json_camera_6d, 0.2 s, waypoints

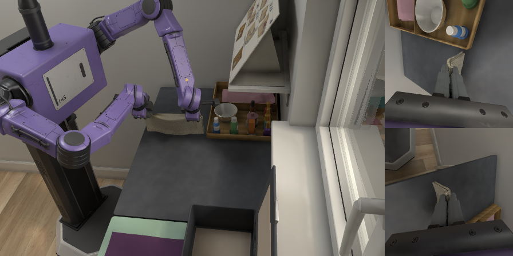R -187 -58 1527, 14 29 95, 10 -95 28, 7. L 18 -47 1494, 14 29 95, -10 96 -28, 7. Base. Camera 1829, -7 -75 -66
{"right": {"position": [-0.187, -0.058, 1.527], "rotation": [-0.985, -0.052, 0.163, 0.097, -0.955, 0.281], "gripper": 0.007}, "left": {"position": [0.018, -0.047, 1.494], "rotation": [0.985, 0.055, -0.161, -0.098, 0.956, -0.277], "gripper": 0.007}, "base": [0.000, 0.000, 0.000]}

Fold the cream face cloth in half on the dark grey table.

{"right": {"position": [-0.191, -0.022, 1.517], "rotation": [-0.985, -0.054, 0.161, 0.079, -0.985, 0.153], "gripper": 0.006}, "left": {"position": [0.014, -0.012, 1.483], "rotation": [0.985, 0.055, -0.161, -0.080, 0.984, -0.157], "gripper": 0.006}, "base": [0.000, 0.000, 0.000]}
